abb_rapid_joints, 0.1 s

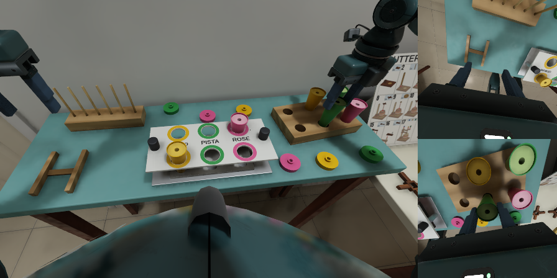R joints 100 58 -95 92 96 -93 20, 487 -334 112, 0 0 -100, 23 -97 0, 43. L joints 123 72 -101 115 108 -104 51, 369 329 197, 0 1 -100, 12 -99 -1, 68. Torso joints 355. Base. Head 0 50. Camera 106 0 418, 64 0 -77, 0 -100 0
T_ROB_R: MoveAbsJ [100.2,58.4,-95.1,92.0,95.6,-93.5,20.0], vmax, fine, tool0;
T_ROB_R: g_MoveTo 43.0;
T_ROB_L: MoveAbsJ [122.8,72.0,-101.3,115.4,107.6,-103.8,51.2], vmax, fine, tool0;
T_ROB_L: g_MoveTo 68.0;
Set_torso [354.7];
Set_base [0.0,0.0,0.0];
Set_head [0.1,50.0];

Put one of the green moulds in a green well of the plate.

T_ROB_R: MoveAbsJ [103.2,57.1,-92.8,93.1,97.7,-97.9,23.3], vmax, fine, tool0;
T_ROB_R: g_MoveTo 38.1;
Set_base [0.0,0.1,0.0];
